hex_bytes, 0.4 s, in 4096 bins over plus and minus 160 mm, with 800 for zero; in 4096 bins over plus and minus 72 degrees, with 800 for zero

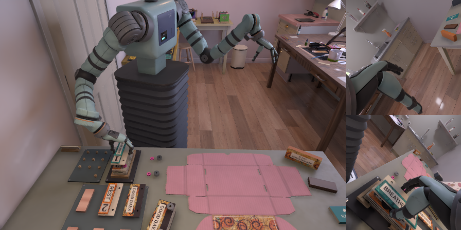R -225 614 639, 0 100 -1, 100 0 -6, 53, tips 13 6 104, 20 72 105, 5 72 105. L 457 403 1066, 0 100 0, -92 0 40, 81, tips 13 10 103, 18 -89 104, 3 -90 105. Base. Camera 1519, -1 57 82, 100 3 0

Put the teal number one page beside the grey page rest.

7E37EF7D880080080085B800800800800800800800800800800800800800800800000800800800800800800800800800800800800
